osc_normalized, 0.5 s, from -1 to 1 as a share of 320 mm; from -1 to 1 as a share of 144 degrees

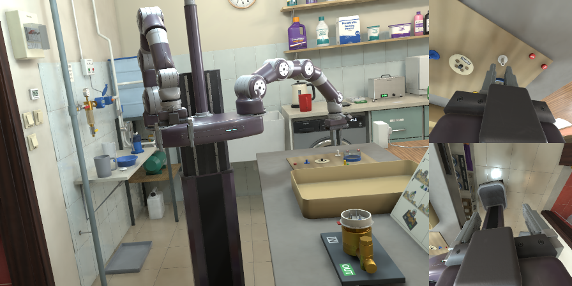R 308 -159 1134, 0 0 -100, 0 -100 0, 94. L -161 671 935, 1 -1 -100, -10 100 -1, 22. Base. Camera 1638 -271 1394, -96 18 -20, 20 97 -11

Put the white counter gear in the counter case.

[0.001, -0.001, 0.000, 0.000, 0.000, 0.000, -1.00, -0.012, 0.005, -0.020, 0.002, -0.001, 0.003, 0.54, 0.000, 0.000, 0.000]
